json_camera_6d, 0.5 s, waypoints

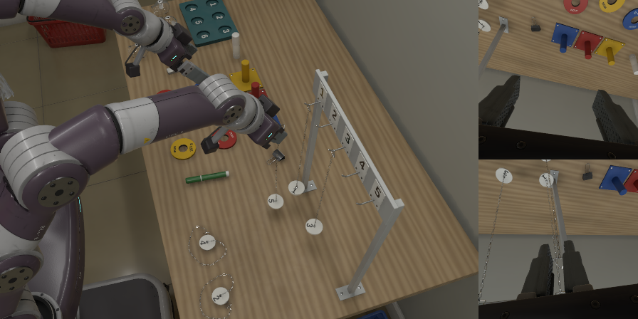R 72 -54 897, 45 17 87, -60 -67 44, 17. L -94 -214 1022, 54 26 80, -40 -76 51, 94. Camera 1875, -3 -56 -83
{"right": {"position": [0.072, -0.054, 0.897], "rotation": [-0.658, 0.727, 0.200, -0.601, -0.665, 0.443], "gripper": 0.017}, "left": {"position": [-0.094, -0.214, 1.022], "rotation": [-0.746, 0.592, 0.304, -0.395, -0.762, 0.513], "gripper": 0.094}}

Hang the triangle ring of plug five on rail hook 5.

{"right": {"position": [0.076, -0.049, 0.837], "rotation": [-0.721, 0.504, 0.475, -0.367, -0.860, 0.356], "gripper": 0.016}, "left": {"position": [-0.094, -0.214, 1.022], "rotation": [-0.746, 0.592, 0.304, -0.396, -0.762, 0.513], "gripper": 0.093}}
